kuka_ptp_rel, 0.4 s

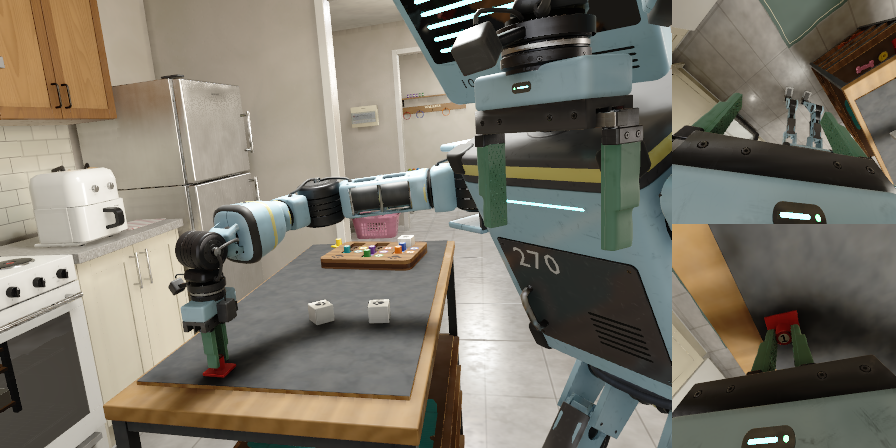R joints 113 43 -93 70 -91 84 71, 610 -345 882, 0 0 -100, -69 -73 0, 21. L joints -8 132 62 105 128 -98 50, 421 264 1188, 0 0 -100, 0 -100 0, 110. Torso joints 411. Base. Camera 734 556 1275, -39 -90 -18, -91 41 -10

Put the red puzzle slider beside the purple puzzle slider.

R: PTP_REL {A1 4.77, A2 9.11, A3 1.72, A4 11.96, A5 0.71, A6 5.10, A7 -12.62}
R: GRIP(14.1)
L: PTP_REL {A1 0.02, A2 0.09, A3 0.03, A4 0.02, A5 0.04, A6 0.02, A7 0.08}
